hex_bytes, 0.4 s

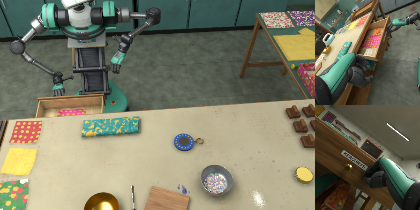R -643 1524 1383, 23 61 -76, 17 -79 -59, 0, tips 14 41 124, 21 51 126, 5 49 123, -13 50 121, -28 53 109. L -258 1319 1488, 0 100 1, 63 -1 78, 24, tips 15 -27 124, 21 -67 125, 4 -67 125, -13 -67 122, -28 -69 110. Base. Camera 2270, 1 75 66, 100 -1 0

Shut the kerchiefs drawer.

7A5925979800800800FFF800800800800800800800800800800800800800800800800800800800800800BEE800800800800800800800800800800800800800800800800800800
